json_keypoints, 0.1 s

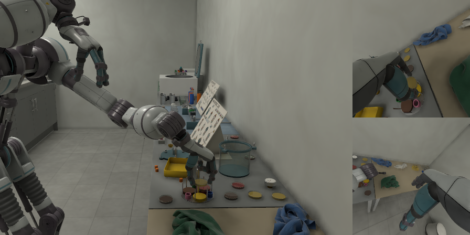R 527 -305 1298, -1 0 -100, 87 -50 -1, 119, tips 21 -14 152, 30 130 154, 6 130 155. L 883 -126 895, 1 0 -100, -94 -33 -1, 30, tips 22 -23 153, 22 -90 155, 9 -56 79. Base. Camera 977 -1233 1417, -17 96 -24, 98 18 1
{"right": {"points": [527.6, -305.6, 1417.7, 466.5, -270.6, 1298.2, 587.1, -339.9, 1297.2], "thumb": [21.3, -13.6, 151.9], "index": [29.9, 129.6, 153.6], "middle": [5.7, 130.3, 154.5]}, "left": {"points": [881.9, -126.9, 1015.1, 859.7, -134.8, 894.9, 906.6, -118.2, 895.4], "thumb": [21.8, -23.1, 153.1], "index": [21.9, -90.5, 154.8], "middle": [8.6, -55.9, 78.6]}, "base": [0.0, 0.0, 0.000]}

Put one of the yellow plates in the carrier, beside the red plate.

{"right": {"points": [527.4, -305.7, 1418.0, 466.3, -270.7, 1298.5, 586.9, -340.0, 1297.5], "thumb": [21.2, -13.5, 151.9], "index": [30.0, 129.5, 153.6], "middle": [5.7, 130.2, 154.5]}, "left": {"points": [880.6, -124.0, 1012.1, 865.8, -129.4, 892.0, 898.0, -117.7, 892.3], "thumb": [22.6, -32.4, 152.1], "index": [23.1, -80.5, 153.4], "middle": [8.7, -55.9, 78.5]}}
